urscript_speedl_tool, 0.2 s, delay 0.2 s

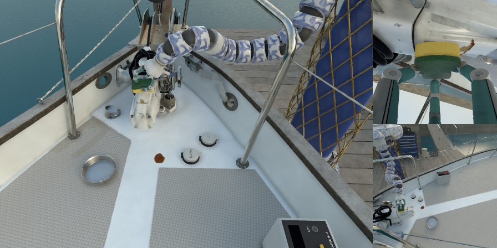R -209 623 921, -62 77 14, -31 -8 -95, 42, tips 0 -28 147, 28 20 148, -21 12 146. Camera 1497, 0 70 71, 100 0 0

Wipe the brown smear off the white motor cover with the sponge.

speedl(in_tool([0.011, -0.002, 0.008, 0.00, 0.00, 0.00]), a=5)
rq_move(208)
set_thumb([0.000, 0.000, 0.000])
set_index([0.000, 0.000, 0.000])
set_middle([0.000, 0.000, 0.000])
